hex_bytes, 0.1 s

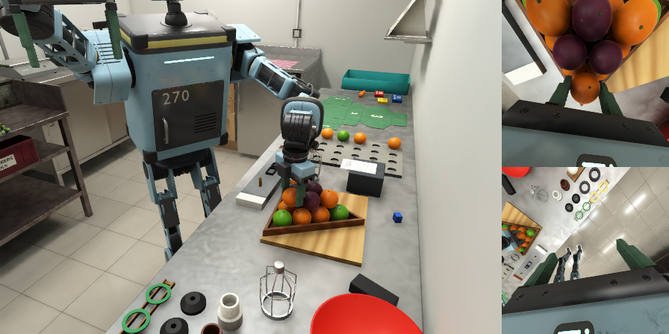R -273 91 544, 5 100 -7, -83 0 -56, 110. L 116 509 774, 0 100 0, 55 0 -84, 50. Base. Camera 608, 0 47 88, 100 0 0

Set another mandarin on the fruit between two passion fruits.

8008008008008008000008047F982B8008008009D9800800800
